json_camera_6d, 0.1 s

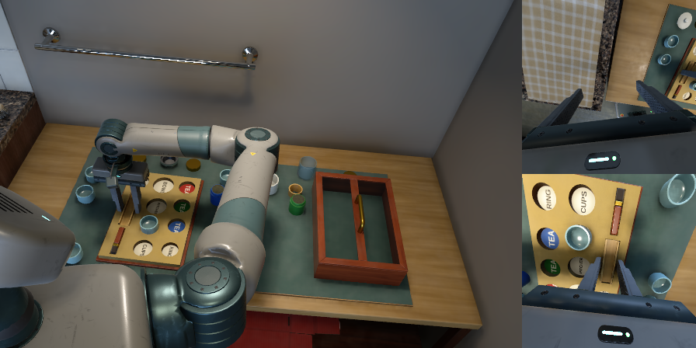R -365 91 1212, -8 68 73, -99 -12 0, 39. L -733 -62 989, -8 68 73, 96 -15 24, 128. Base. Camera 1015, 8 -68 -73
{"right": {"position": [-0.365, 0.091, 1.212], "rotation": [-0.086, 0.724, -0.684, -0.993, -0.115, 0.003], "gripper": 0.039}, "left": {"position": [-0.733, -0.062, 0.989], "rotation": [-0.268, -0.718, 0.643, 0.960, -0.146, 0.238], "gripper": 0.128}, "base": [0.000, 0.000, 0.000]}

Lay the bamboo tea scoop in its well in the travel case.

{"right": {"position": [-0.368, 0.081, 1.205], "rotation": [-0.086, 0.724, -0.685, -0.993, -0.115, 0.003], "gripper": 0.039}, "left": {"position": [-0.733, -0.063, 0.989], "rotation": [-0.268, -0.717, 0.643, 0.960, -0.145, 0.238], "gripper": 0.128}, "base": [0.000, 0.000, 0.000]}
